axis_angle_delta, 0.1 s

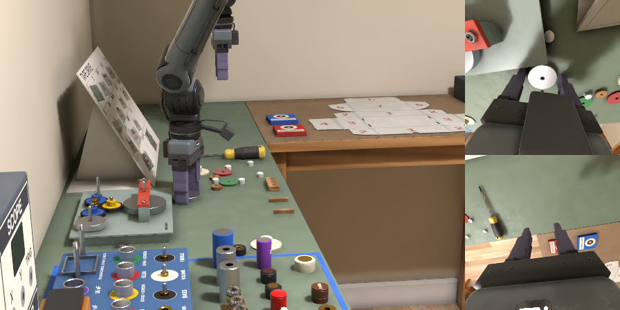R 143 -229 182, 0 0 -100, 1 -100 0, 46. L 251 261 13, 0 0 -100, -33 -94 0, 68. Base. Camera 267 1793 526, -7 -96 -27, -100 8 -2

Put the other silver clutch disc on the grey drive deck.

right position: 0.0 0.0 0.0
left position: 0.0 0.0 0.0; rotation: 0.46 0.88 -0.11 0.1; gripper: 2.8
